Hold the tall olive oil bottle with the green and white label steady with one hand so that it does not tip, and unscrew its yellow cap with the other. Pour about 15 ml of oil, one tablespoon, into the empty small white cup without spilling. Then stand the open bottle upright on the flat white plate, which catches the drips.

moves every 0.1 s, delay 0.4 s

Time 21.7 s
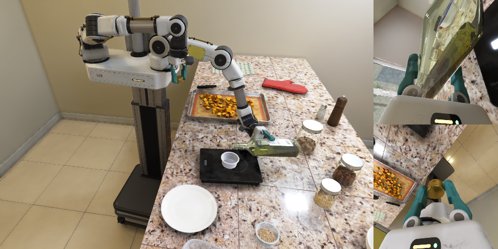C535 R493602467500600500429500430031e416557487 L586662437529503404482598498063e538590502

L498499501501500492500
L499499501501500492500
L499500501500500493500
L499499501500500494500
L498498501500500495500
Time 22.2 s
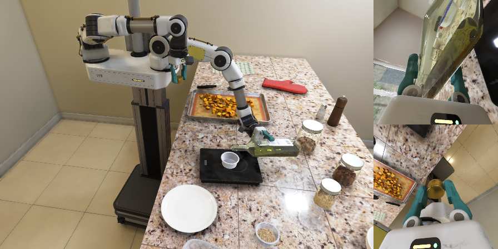C535 R493602467500600500429500430031e416557487 L586662437529502404488599499063e538591502

L499498501500500496500
L499498502500500497500
hold
L498498502500500499500
L498498501
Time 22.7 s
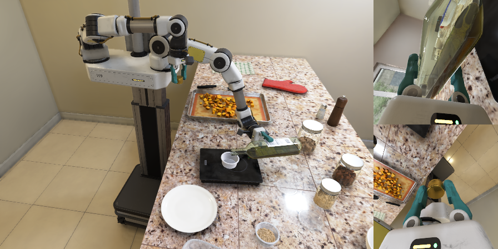C535 R493602467500600500429500430031e416557487 L586663437529500404499600500063e537593502

hold
L499497501
hold
hold
hold
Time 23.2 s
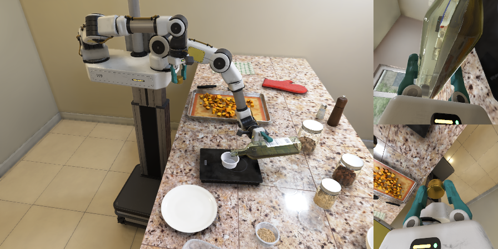C535 R493602467500600500429500430031e416557487 L586663437529500404502600501063e537593502

hold
L498497502
L498496502
hold
hold
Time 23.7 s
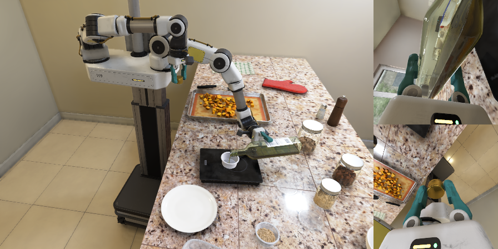C535 R493602467500600500429500430031e416557487 L586663437529500404502600501063e537593502

hold
hold
hold
hold
hold
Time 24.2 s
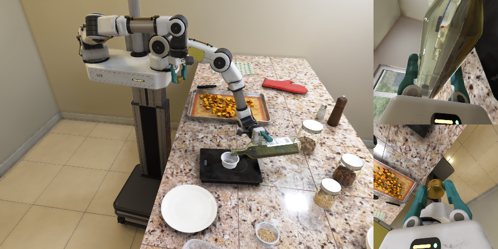C535 R493602467500600500429500430031e416557487 L586663437529500404502600501063e537593502

L499497502499500501500
hold
hold
L499497501500500500500
hold
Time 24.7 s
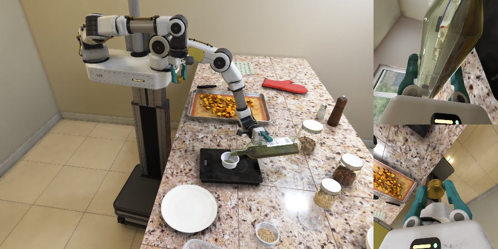C535 R493602467500600500429500430031e416557487 L586663437529500404502600501063e537593502

hold
L498498501
hold
hold
L499497501500500498500
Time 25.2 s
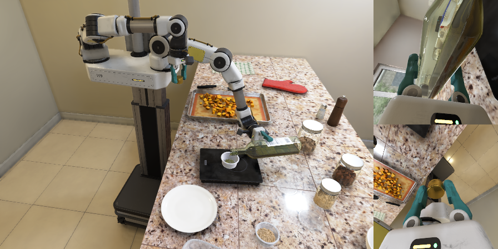C535 R493602467500600500429500430031e416557487 L586663437529500404500600501063e537592502

hold
hold
hold
hold
hold
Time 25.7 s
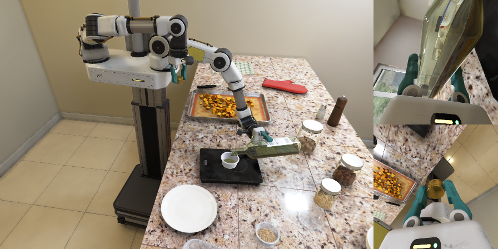C535 R493602467500600500429500430031e416557487 L586663437529500404501600501063e537593502

hold
hold
hold
hold
hold
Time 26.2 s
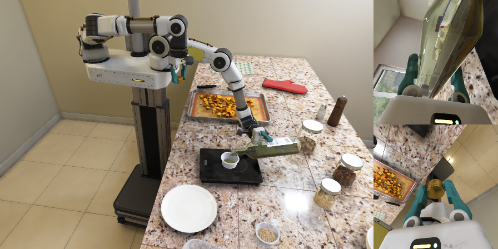C535 R493602467500600500429500430031e416557487 L586663437529500404502600501063e537593502

hold
hold
hold
hold
hold
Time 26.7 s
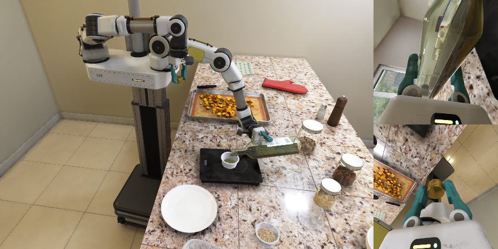C535 R493602467500600500429500430031e416557487 L586663437529500404502600501063e537593502

hold
hold
hold
hold
hold
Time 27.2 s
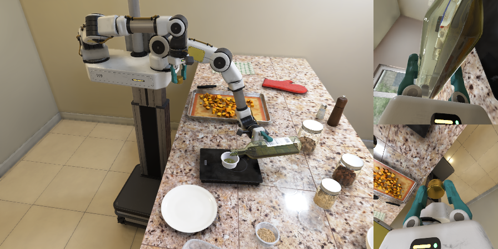C535 R493602467500600500429500430031e416557487 L586663437529500404502600501063e537593502

hold
hold
L499498502500500499500
hold
hold
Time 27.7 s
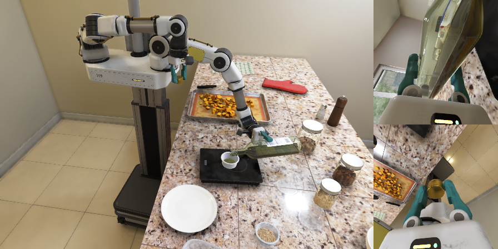C535 R493602467500600500429500430031e416557487 L586663437529500404502600501063e537593502

hold
hold
L498497501499500499500
hold
L499498501
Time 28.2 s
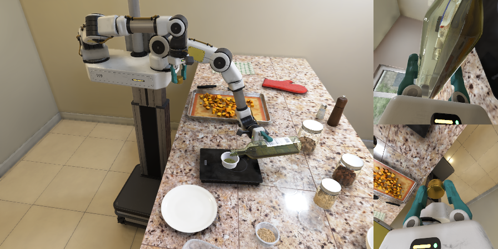C535 R493602467500600500429500430031e416557487 L586663437529501404502600501063e537593502

hold
hold
hold
hold
hold
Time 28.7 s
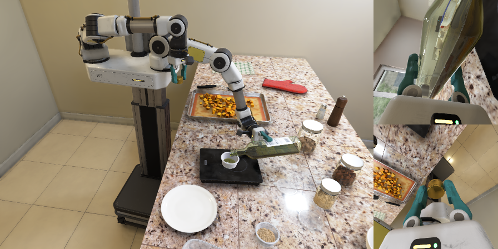C535 R493602467500600500429500430031e416557487 L586663437529500404503600501063e537593502

hold
hold
hold
hold
hold
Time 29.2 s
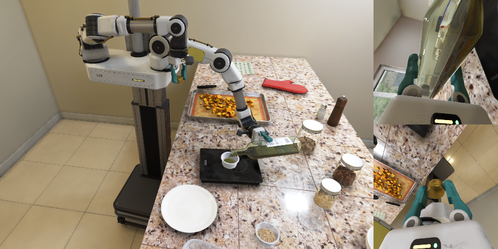C535 R493602467500600500429500430031e416557487 L586663437529500404503600501063e537593502

hold
hold
L499496501499500504500
L499495501498500509500
L499494501498500511500
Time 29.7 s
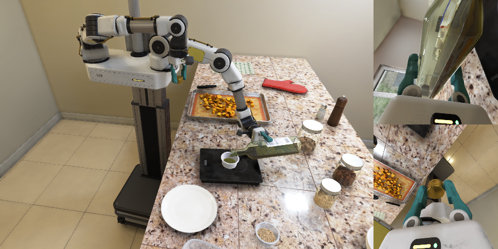C535 R493602467500600500429500430031e416557487 L586663437529500404503600501063e537593502

L498495501498500511500
L498495501498500508500
L499496502499500505500
hold
hold
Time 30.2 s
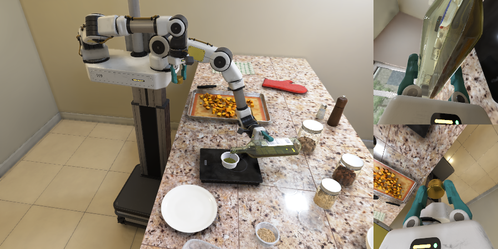C535 R493602467500600500429500430031e416557487 L586663437529501404493600499063e537592502

L499497501499500500500
hold
hold
L498498501500500499500
hold
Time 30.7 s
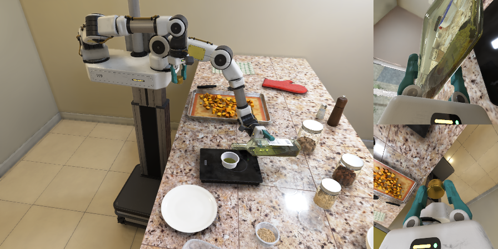C535 R493602467500600500429500430031e416557487 L586662437529503404483599498063e538590502

hold
hold
hold
hold
hold
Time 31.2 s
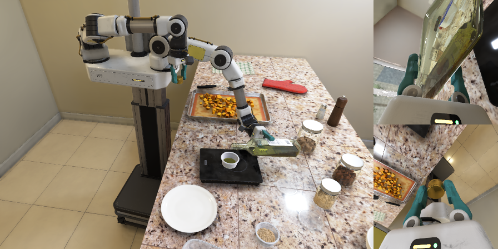C535 R493602467500600500429500430031e416557487 L586662437529503404483599498063e538590502

hold
hold
hold
L498496501499500502500
L498494501499500504500
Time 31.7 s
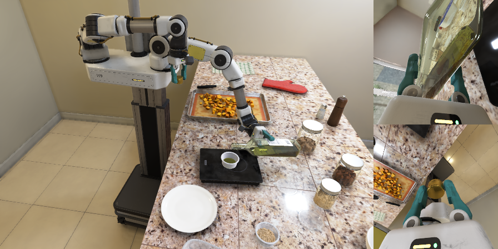C535 R493602467500600500429500430031e416557487 L586662437529503404483599498063e538590502

L496492501499500507500
L494490500498500510500
L492487498497500514500
L490485496497500517500
Re503501502 L487483494497500518500e501482503
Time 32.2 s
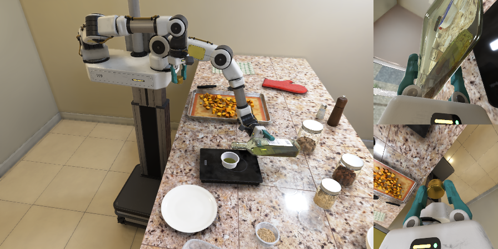C535 R493602467500600500429500430031e416557487 L586661437529503404480598497063e538589502

L484482493496500519500
L482482492496500519500
L480481489496500519500
R500500505500502500500 L477481486496500519500
R502504508500504500500 L475481485496500518500
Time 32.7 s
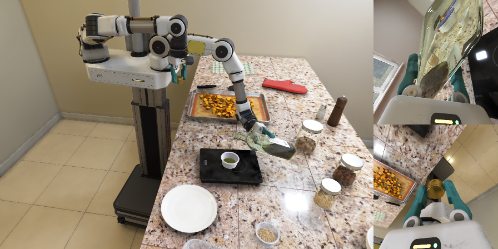C535 R493602467500600500429500430031e416557487 L583657436528507404457590494063e538581503

R504513511500506500500 L473482483496500519500
R505523513500508500500 L471482481496500519500
R505535513500509500500 L468483480496499519500
R505543512499509499500 L465484478496499518500
R504549511500508499500 L461486475496499519500
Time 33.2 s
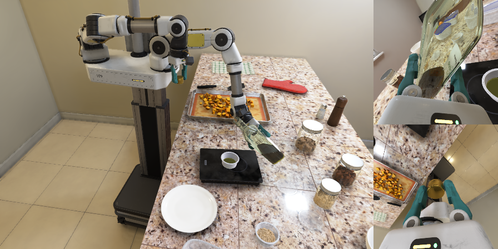C535 R494602468500600500427500431031e417557487 L573649430526510404429569489063e537570503

R503552510500508500500 L459487473496500519500
R502553509500507500500 L455488472496500519500
R502553508499506499500 L454490470496499519500
R502553508499505499500 L451494469496499518500
R502554506500504499500 L450497468496499516500
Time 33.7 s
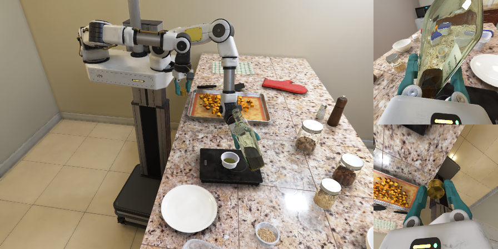C535 R497621473500600500418500443031e418563486 L556641417523513404408537483063e535563500

R501553505500503500500 L450501469497499510500
R501553504500502500500 L450504469
R500552504499501499500 L452509470
R500550503 L454514472500500500500
R499545502 L460519476
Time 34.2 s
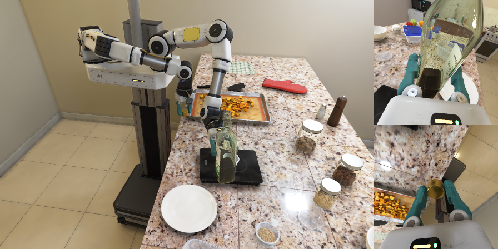C535 R499646477500600500412500452031e423576486 L535638402520514403402506481063e532564492

R499538502 L468522482
R499529501 L479521489
R500521502 L487518495
R499514501 L494513499
R499509502 L497508501
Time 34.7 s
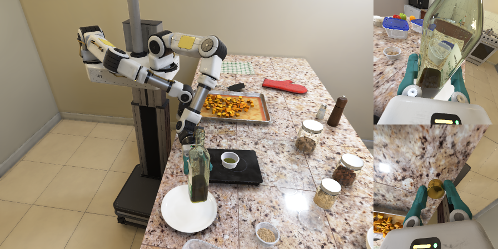C535 R499675478500600500411500454031e428591490 L509645385521514403402500479063e524576477

R499504501 L500503501
hold
L500499502
hold
hold
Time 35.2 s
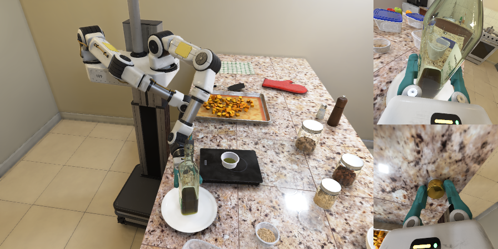C535 R499686478500600500411500454031e430599494 L503654381520514403402500479063e520585472

R499500501500500500517 L499500501501500500510
hold
hold
L499500502500500500500
hold
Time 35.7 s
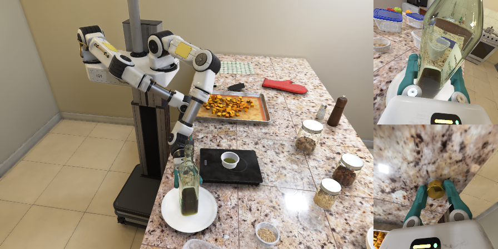C535 R499686478500600500411500454031e431599494 L503654381520513403402499479063e520586472

hold
R499495502499500499500 L499497504
R499490502498500498500 L498497509
R500481501497500496500 L496496517
R500473500496500493500 L494494526
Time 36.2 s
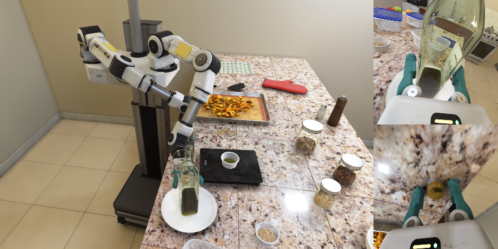C535 R499687478500600500411500454048e431599494 L503655381520514403402499479072e520586472

R500465500495500491500 L493491530502500500500
R500460500494500490500 L493489530506500501500
R500459501494500490500 L494487526510500502500e506471509
R500463501495500491500 L495487521511500502500
R500471501496500492500 L497488516509500502500
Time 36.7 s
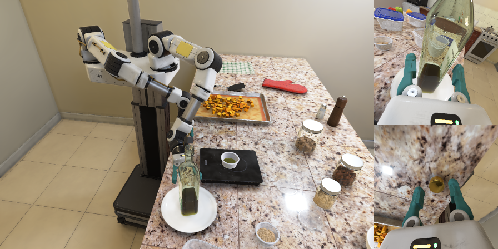C535 R500680478506600496411503454048e427593489 L502654387520514403402499479072e522584474

R500480501498500494500 L497490512506500501500
R500488501499500497500 L498492508
hold
L499498502
hold
